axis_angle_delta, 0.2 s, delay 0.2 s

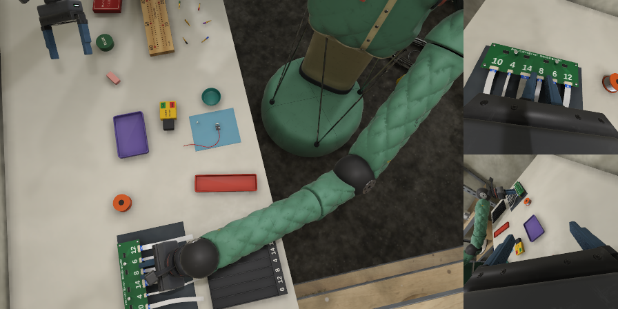R 624 -650 188, 69 48 -54, 31 -87 -38, 110. L 1027 -221 37, 48 -58 -66, -77 -64 0, 18. Camera 886 -43 1000, -25 -12 -96, -46 89 0

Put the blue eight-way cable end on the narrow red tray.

right position: 0.0 0.0 0.0; rotation: -0.55 -0.81 0.19 0.1
left position: 0.1 0.0 0.0; gripper: 0.0
